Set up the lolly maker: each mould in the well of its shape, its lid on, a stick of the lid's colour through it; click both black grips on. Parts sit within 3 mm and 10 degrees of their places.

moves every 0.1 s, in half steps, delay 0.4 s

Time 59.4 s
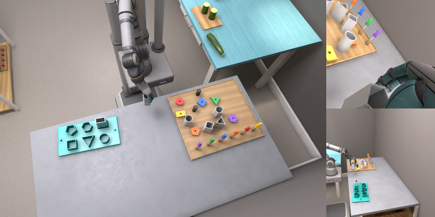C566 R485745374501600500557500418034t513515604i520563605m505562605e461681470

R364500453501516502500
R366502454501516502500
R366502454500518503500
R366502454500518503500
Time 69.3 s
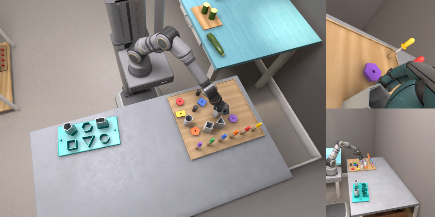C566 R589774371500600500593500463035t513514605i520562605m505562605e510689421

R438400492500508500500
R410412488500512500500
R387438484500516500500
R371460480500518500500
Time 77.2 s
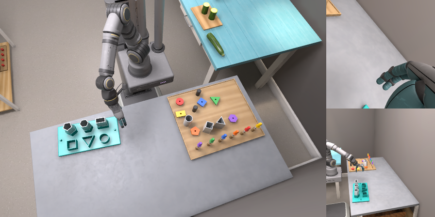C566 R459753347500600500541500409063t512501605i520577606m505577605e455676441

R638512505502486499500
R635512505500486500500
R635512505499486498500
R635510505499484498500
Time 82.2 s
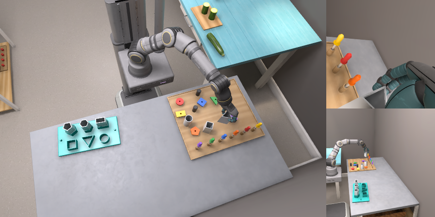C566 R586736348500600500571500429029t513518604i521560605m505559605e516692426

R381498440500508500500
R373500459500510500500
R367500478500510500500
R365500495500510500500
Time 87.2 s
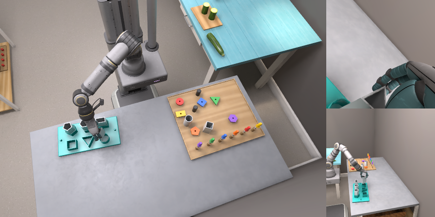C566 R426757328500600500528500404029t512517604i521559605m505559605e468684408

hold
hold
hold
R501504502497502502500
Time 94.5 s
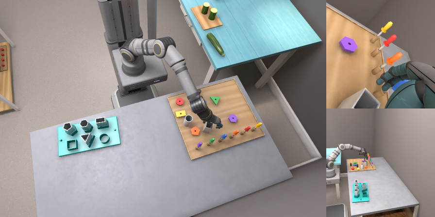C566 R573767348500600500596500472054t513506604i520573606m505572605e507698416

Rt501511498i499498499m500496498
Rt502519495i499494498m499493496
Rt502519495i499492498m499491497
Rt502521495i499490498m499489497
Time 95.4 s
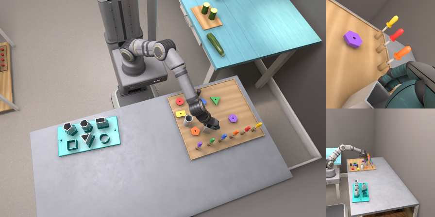C566 R573774348500600500596500472033t513517604i520562605m505562605e507700414

R431404489500508500500
R408412485500512500500e455444530
R388426482500518500500
R378438482501520502500
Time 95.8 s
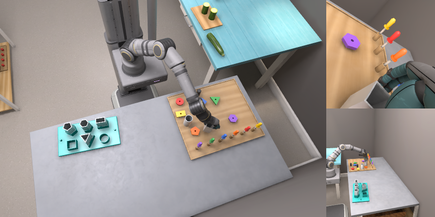C566 R572769348500600500596500472033t513516604i520562605m505561605e506698415

R371450480501522502500
R369458480501522502500
R366464479500522500500
R366468479500522500500
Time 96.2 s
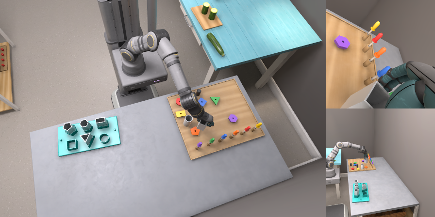C566 R558753345500600500594500465033t513516604i520562605m505561605e498689420

R366472479501522502500
R366476479501522502500
R365478478501524502500e460488513
R363482479500524500500e466490511
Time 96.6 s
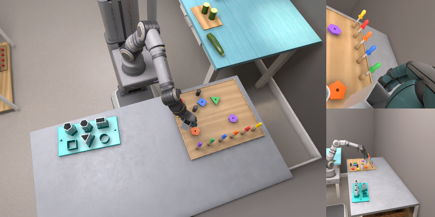C566 R533744342500600500587500451033t513516604i520562605m505561605e484679425

R364484481500522500500
R364484481500522500500
R366484479501522502500
R365486478501522502500
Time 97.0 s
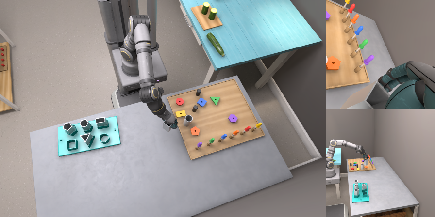C566 R512741338500600500581500441033t513516604i520562605m505561605e478677427

R365490478501522502500t500520495
R363490479500524500500
R363492479500524500500
R363492479498524501500e498518454
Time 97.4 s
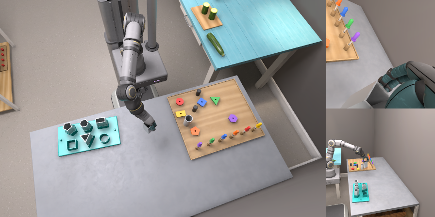C566 R488738335501600500572500431033t513516604i520562605m505561605e473676427

R363496479500522503500
R366500479501522502500
R366502479500522500500
R365506478500522500500
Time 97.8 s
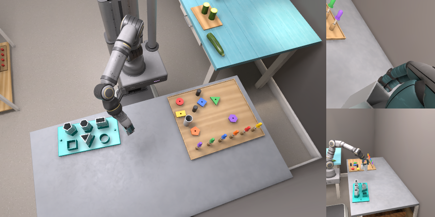C566 R464736331501600500561500421033t512516604i520562605m505562605e471677422

R364512481500522500500
R364518481498524501500
R367526481498524501500
R369532480498522501500t502521495e433556445
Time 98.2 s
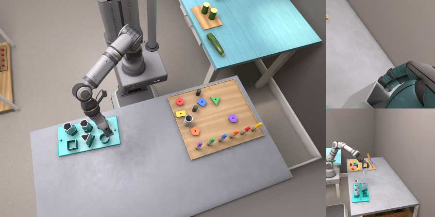C566 R440736327500600501550500413033t512516604i520562605m505562605e469682412

R374546480500522500500
R383562482500520500500
R403582486498516501500
R426592489498510501500
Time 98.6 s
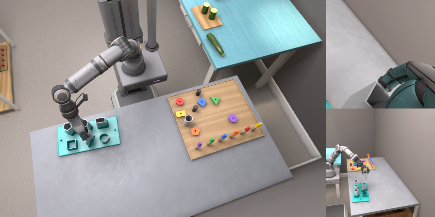C566 R416738324500600500538500407033t512516604i520562605m505562605e459689401

R455582494498506501500
R476564495
R493536498
R499516498
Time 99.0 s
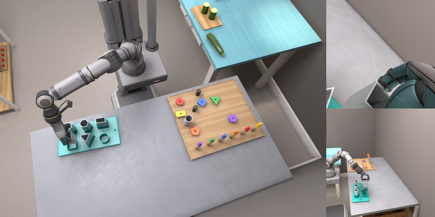C566 R394751320500600500525500403033t512516604i520562605m505562605e444703392

hold
hold
hold
hold
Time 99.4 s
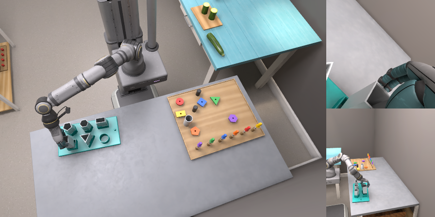C566 R389761319500600500524500403033t512516604i520562605m505562605e442706391

hold
R503498500
hold
Rt503521495
R503500500
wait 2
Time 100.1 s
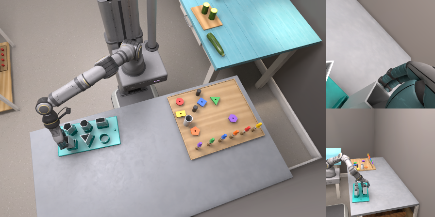C566 R389762319500600500524500403033t512516604i520562605m505562605e442706391

hold
R500502503
R499508506500498503500
R501516504500496503500
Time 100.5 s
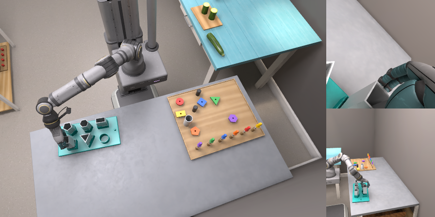C566 R390762319500600500524500403033t513516604i520562605m505562605e442706391

R502520503
R501528502
R500532500e503514490
R500534500
R502530499
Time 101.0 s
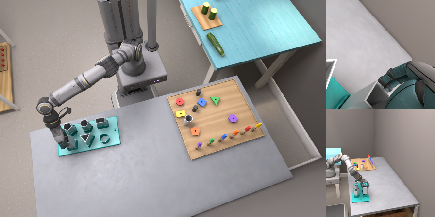C566 R390763320499600500525500403033t513517604i520562605m505562605e443706391

R500524500
R500518500
R500512500
hold
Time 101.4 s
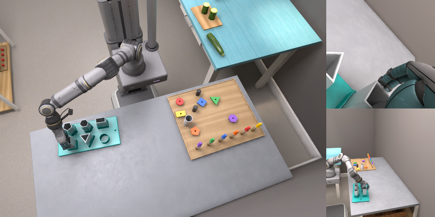C566 R390768320499600500525500403033t513517604i520562605m505562605e443707390

hold
R500500500t501516497i499493499m500492498
R500498500t500505499i500498499m500497499
Rt500499500i500501500m500501500
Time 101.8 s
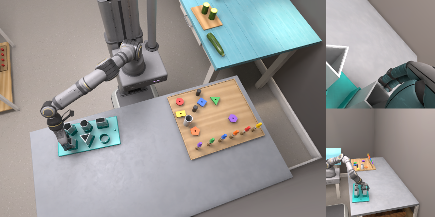C566 R390772320499600500525500403033t513516604i520562605m505561605e443708389

R500496500t500499500i500501500m500501500
R502482499t500499500i500502500m500502500
R503466500t500498500i500502500m500502500
R515448503t500495500i500505500m500505500
R534442509t500490500i500510500m500510500
R569450515t500487500i500513500m500513500
R600464522
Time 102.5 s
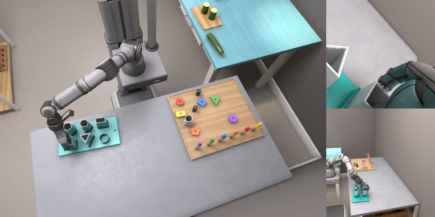C566 R390771320499600500525500403037t513514604i520564605m505564605e443708389

R621482526e592432541
R629494530502498499500t500498500e588438549
R632502530e578444556
R630504532502496499500e567446565
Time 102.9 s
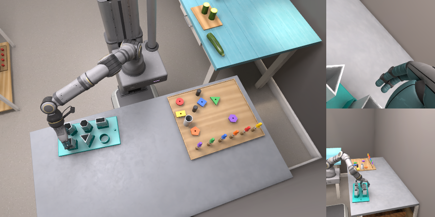C566 R397761322499600500525500403060t513503605i520576605m505575605e452698394

R629504530
R630504529
R630504529502498499500
R632506530
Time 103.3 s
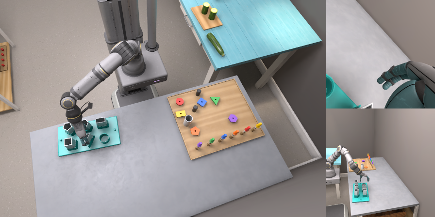C566 R417760326499600499526500403066t512500605i520579605m505578605e463690401

R629506530502496499500
R629506530e502476569
R630504529e497480562
R630504529499498498500e494484555
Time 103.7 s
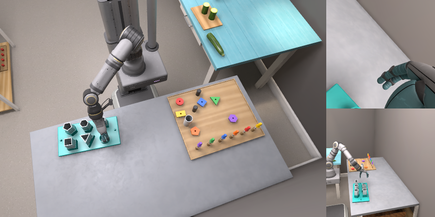C566 R440761332499600500527500404066t512500605i520579605m505578605e472681414

R630504529
R630504529500496500500
R630504529502496499500
R632504528
